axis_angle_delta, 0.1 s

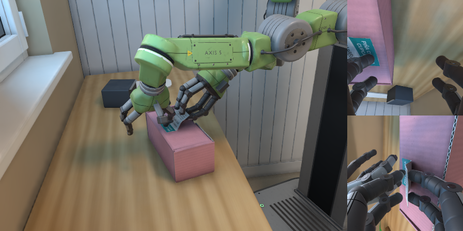R 583 49 934, 82 0 -58, -58 -4 -82, 6, tips 18 -10 147, 18 12 146, -18 10 146, -18 -12 146. L 689 37 921, 3 -50 -86, 100 2 3, 85, tips 18 50 146, 18 -51 146, -18 -50 146, -18 50 146. Base. Camera 871 774 1326, -30 -84 -46, -93 36 -6

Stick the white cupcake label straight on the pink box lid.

right position: 0.0 0.0 0.0; gripper: 3.5; thumb: 0.0 -1.8 0.0; index: 0.0 1.7 0.0; middle: 0.0 2.5 -0.1; ring: 0.0 -1.8 0.1
left position: 0.0 0.1 -0.5; rotation: 0.04 -0.95 -0.31 0.5; gripper: 8.4; thumb: 0.0 -0.1 0.0; index: 0.0 0.2 0.1; middle: 0.0 0.0 0.0; ring: 0.0 0.0 0.0
base: 0.0 0.0 0.0
